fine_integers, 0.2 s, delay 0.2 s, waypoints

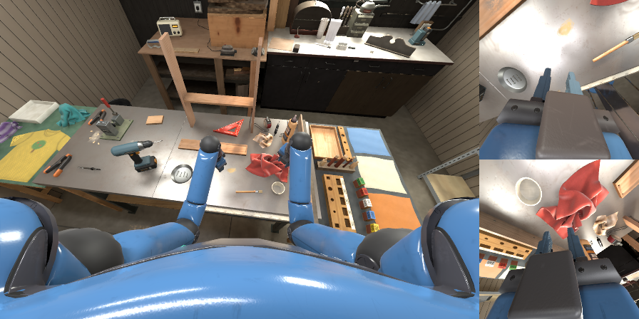R 508 -220 293, 22 1 -98, 71 69 16, 33. L 497 108 266, 15 -1 -99, -71 -70 -10, 33. Base. Head 0 58. Camera 98 0 968, 53 0 -85, 0 -100 0
50777,-21951,29288,11611,27024,1338,3288,49667,10768,26622,-28421,11974,-2230,3280,0,0,0,3,10115

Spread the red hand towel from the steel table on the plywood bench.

56162,-21874,30278,8776,28375,874,3288,53802,4032,25464,-28828,11689,-1660,3280,21,0,0,9,10114
